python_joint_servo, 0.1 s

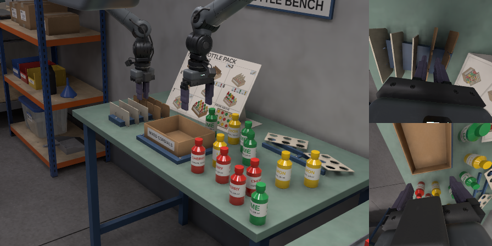R joints 81 17 -121 106 -60 -17 87, 344 -75 193, 0 0 -100, 100 0 0, 94. L joints 51 52 -93 79 -51 -16 22, 412 376 83, 0 1 -100, 100 -1 0, 21. Torso joints 669. Base. Camera -601 -1205 704, 58 73 -37, 79 -61 3
right.servo_j([1.411, 0.297, -2.110, 1.848, -1.040, -0.300, 1.514])
right.gripper.move(0.094)
left.servo_j([0.897, 0.909, -1.629, 1.378, -0.897, -0.284, 0.379])
left.gripper.move(0.021)
torso.move(0.669)
base.move(0.000, 0.000, 0.000)

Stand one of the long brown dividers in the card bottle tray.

left.servo_j([0.870, 0.873, -1.634, 1.308, -0.860, -0.261, 0.347])
left.gripper.move(0.000)
